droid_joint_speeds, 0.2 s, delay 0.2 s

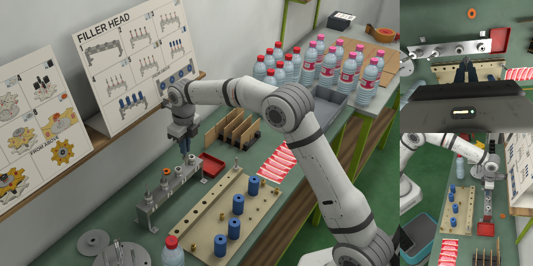R joints 59 35 79 0 66 -7, 374 -529 208, 0 0 -100, -79 -61 0, 7. Torso joints 523. Base. Camera 589 449 1084, -21 -75 -63, -96 27 -1

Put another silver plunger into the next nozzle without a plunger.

[-0.02, 0.02, -0.03, -0.01, 0.02, 0.02, 1.00, 0.000, 0.000, 0.000, 0.00]
